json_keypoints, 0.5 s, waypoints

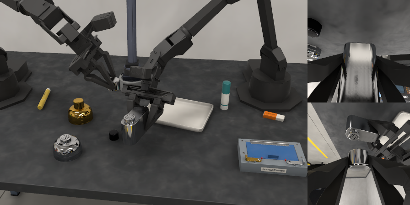R 368 -9 216, 4 63 -77, -100 5 -1, 31. L 338 48 67, 68 -26 -69, 38 92 3, 39. Camera 1107 123 602, -86 -4 -52, -4 100 -2
{"right": {"points": [362.8, -84.8, 308.8, 393.2, -10.0, 216.4, 342.4, -7.4, 215.8]}, "left": {"points": [256.2, 79.4, 149.7, 348.9, 75.6, 68.1, 326.4, 20.8, 66.6]}}

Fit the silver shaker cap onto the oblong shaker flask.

{"right": {"points": [367.2, -60.0, 295.4, 395.7, 15.0, 203.2, 349.6, 17.0, 202.1]}, "left": {"points": [250.9, 73.3, 178.6, 342.7, 66.6, 96.9, 321.9, 16.1, 95.9]}}
